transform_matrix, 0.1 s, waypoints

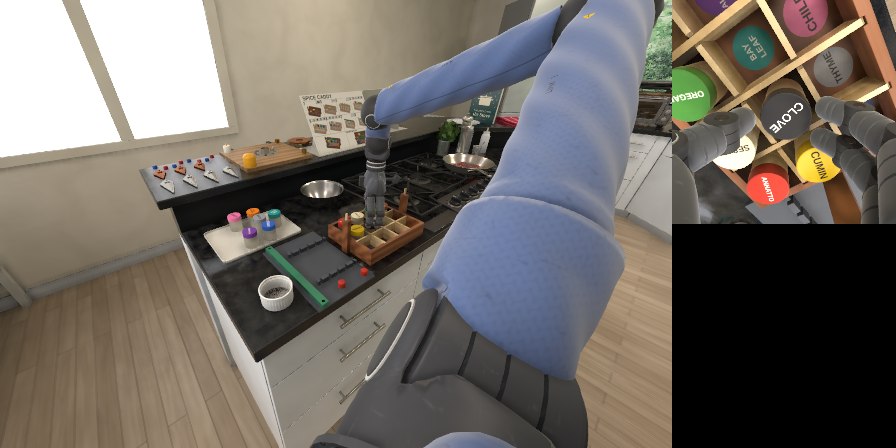R 404 -827 83, 1 2 -100, -58 82 1, 50, tips 0 -37 176, 15 36 178, -15 36 178. Base. Head -59 31. Camera 99 -87 543, 44 -73 -52, -86 -52 0
matrix: -0.818 -0.575 0.009 0.404 -0.575 0.818 0.022 -0.827 -0.020 0.013 -1.000 0.083; gripper: 0.050; thumb: 0.000 -0.037 0.176; index: 0.015 0.036 0.178; middle: -0.015 0.036 0.178
base: 0.000 0.000 0.000
head: -1.027 0.544

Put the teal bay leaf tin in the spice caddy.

matrix: -0.818 -0.575 0.008 0.407 -0.575 0.818 0.023 -0.825 -0.020 0.014 -1.000 0.099; gripper: 0.058; thumb: 0.000 -0.041 0.176; index: 0.015 0.040 0.178; middle: -0.015 0.039 0.178
base: 0.000 0.001 0.000
head: -1.024 0.545
